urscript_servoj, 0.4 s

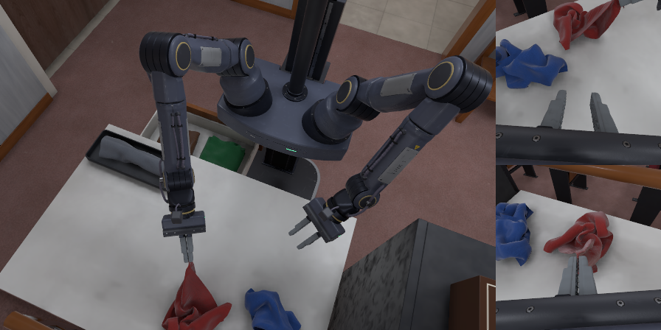R joints -5 49 -6 100 -40 -17 9, 630 -96 963, 68 38 -62, 49 -87 0, 2. L joints 14 26 3 124 -86 -16 33, 480 166 995, 54 -46 -71, -64 -77 0, 32. Torso joints 590. Base. Camera 804 98 1940, -45 -13 -88, -36 93 5
servoj([-0.0854, 0.8498, -0.0997, 1.7481, -0.6993, -0.2992, 0.1550]) # right
rq_move(251) # right
servoj([0.2403, 0.4475, 0.0558, 2.1707, -1.5042, -0.2719, 0.5759]) # left
rq_move(180) # left
set_torso([0.590])
set_base([0.000, 0.000, 0.0000])

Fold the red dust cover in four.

servoj([-0.4351, 0.6958, -0.3856, 1.8863, -0.3807, -0.2047, 0.1702]) # right
rq_move(254) # right
servoj([0.3110, 0.4023, 0.0571, 2.1728, -1.7632, -0.4096, 0.7038]) # left
set_torso([0.589])
